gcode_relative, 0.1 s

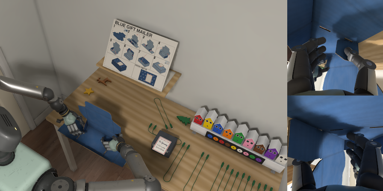R 561 -82 819, 35 77 -53, -93 34 -12, 56, tips 0 -38 145, 23 35 146, 0 36 146, -23 36 146. L 514 100 830, 13 -52 -85, 91 40 -11, 45, tips 0 33 145, 23 -30 147, 0 -30 146, -23 -30 146. Base. Camera -123 -682 2243, 57 32 -75, 52 -85 3

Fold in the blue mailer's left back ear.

T1 G91 G1 X0.0 Y0.0 Z0.0 A0.0 B0.0 C0.0 S54.1
T2 G91 G1 X7.0 Y-9.1 Z-0.3 A0.8 B0.0 C2.4 S44.6
